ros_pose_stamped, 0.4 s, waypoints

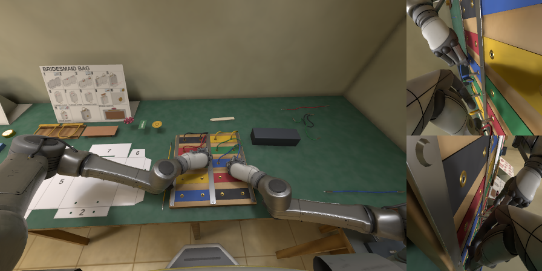R 496 -168 35, 86 -17 -47, 20 98 0, 0, tips 19 45 123, 19 60 123, 7 48 68, -11 47 60. L 534 -7 57, 87 -8 -49, 9 100 0, 8, tips 17 -34 123, 18 -69 124, 7 -47 80, -11 -43 71. Base. Head -2 49. Camera 131 -4 629, 66 -3 -75, -4 -100 0
right_pose: {position: {x: 0.4962, y: -0.1683, z: 0.0352}, orientation: {x: 0.085, y: 0.854, z: -0.050, w: 0.511}}
right_gripper: {position: 0.0000}
right_thumb: {thumb_x: 0.0187, thumb_y: 0.0454, thumb_z: 0.1228}
right_index: {index_x: 0.0191, index_y: 0.0601, index_z: 0.1234}
right_middle: {middle_x: 0.0067, middle_y: 0.0484, middle_z: 0.0680}
right_ring: {ring_x: -0.0110, ring_y: 0.0469, ring_z: 0.0605}
left_pose: {position: {x: 0.5339, y: -0.0073, z: 0.0575}, orientation: {x: 0.040, y: 0.862, z: -0.022, w: 0.505}}
left_gripper: {position: 0.0079}
left_thumb: {thumb_x: 0.0169, thumb_y: -0.0338, thumb_z: 0.1226}
left_index: {index_x: 0.0181, index_y: -0.0687, index_z: 0.1240}
left_middle: {middle_x: 0.0069, middle_y: -0.0471, middle_z: 0.0802}
left_ring: {ring_x: -0.0108, ring_y: -0.0434, ring_z: 0.0709}
base: {forward: 0.0000, left: 0.0000, turn_left: 0.000}
head: {pan: -0.040, tilt: 0.848}

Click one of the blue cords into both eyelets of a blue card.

right_pose: {position: {x: 0.4956, y: -0.1689, z: 0.0291}, orientation: {x: 0.088, y: 0.858, z: -0.055, w: 0.503}}
right_thumb: {thumb_x: 0.0227, thumb_y: 0.0754, thumb_z: 0.1048}
right_index: {index_x: 0.0258, index_y: 0.0338, index_z: 0.1048}
right_middle: {middle_x: 0.0067, middle_y: 0.0486, middle_z: 0.0685}
right_ring: {ring_x: -0.0117, ring_y: 0.0465, ring_z: 0.0608}
left_pose: {position: {x: 0.5669, y: -0.0090, z: 0.0427}, orientation: {x: 0.038, y: 0.861, z: -0.021, w: 0.506}}
left_gripper: {position: 0.0061}
left_thumb: {thumb_x: 0.0169, thumb_y: -0.0352, thumb_z: 0.1221}
left_index: {index_x: 0.0180, index_y: -0.0671, index_z: 0.1234}
left_middle: {middle_x: 0.0068, middle_y: -0.0472, middle_z: 0.0795}
left_ring: {ring_x: -0.0108, ring_y: -0.0434, ring_z: 0.0717}
